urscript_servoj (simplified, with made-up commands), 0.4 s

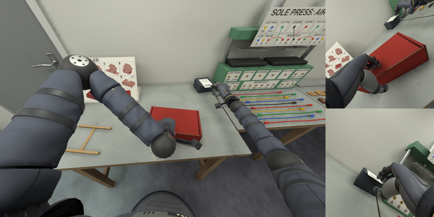R joints 47 32 -39 56 -27 9 75, 799 -286 79, 76 23 -61, 59 18 79, 26, tips 15 27 124, 21 68 125, 4 68 125, -13 68 122, -28 70 109. L joints 102 10 -118 131 40 -91 129, 417 2 80, 22 0 -98, -98 2 -22, 63, tips 15 -9 125, 21 -85 125, 4 -88 125, -12 -86 121, -27 -87 110. Torso joints 632. Base. Head 6 46. Camera 129 8 544, 69 7 -72, 10 -99 0
right: servoj([0.8128, 0.5671, -0.6889, 0.9731, -0.4690, 0.1577, 1.3049])
right: rq_move(186)
right: set_thumb([0.015, 0.027, 0.124])
right: set_index([0.021, 0.068, 0.125])
right: set_middle([0.004, 0.068, 0.125])
right: set_ring([-0.013, 0.068, 0.122])
right: set_little([-0.028, 0.070, 0.109])
left: servoj([1.7864, 0.1819, -2.0677, 2.2921, 0.6925, -1.5927, 2.2468])
left: rq_move(88)
left: set_thumb([0.015, -0.009, 0.125])
left: set_index([0.021, -0.085, 0.125])
left: set_middle([0.004, -0.088, 0.125])
left: set_ring([-0.012, -0.086, 0.121])
left: set_little([-0.027, -0.087, 0.110])
set_torso([0.632])
set_base([0.000, 0.000, 0.0000])
set_head([0.1001, 0.8009])

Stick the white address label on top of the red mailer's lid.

right: servoj([0.9420, 0.3774, -0.5736, 0.6365, -0.5885, 0.2921, 1.2446])
right: rq_move(199)
right: set_thumb([0.015, 0.028, 0.124])
right: set_index([0.021, 0.067, 0.125])
right: set_ring([-0.013, 0.063, 0.122])
right: set_little([-0.028, 0.065, 0.109])
left: servoj([1.7814, 0.1825, -2.0698, 2.2885, 0.6943, -1.5839, 2.2450])
left: rq_move(129)
left: set_middle([0.005, -0.079, 0.125])
set_base([0.000, 0.000, 0.0001])
